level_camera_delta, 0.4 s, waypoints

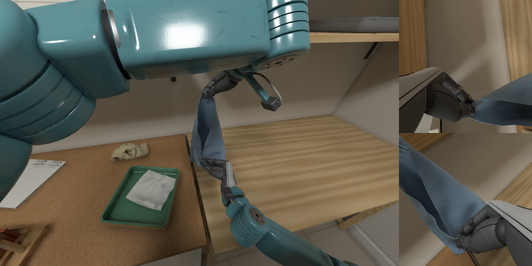R 18 382 311, -80 17 57, 58 0 82, 0, tips 15 44 125, 22 50 126, 3 46 124. L 25 147 368, -64 70 31, -38 7 -92, 0, tips 15 -43 124, 22 -51 126, 4 -44 123. Base. Head -12 38. Camera 551, 0 62 79, 100 0 0

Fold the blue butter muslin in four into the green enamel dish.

R520505499498492498501t505531485i496478489m502493495 L496503491496485488500t504471486i497522489m501506497 B500500500 E499500
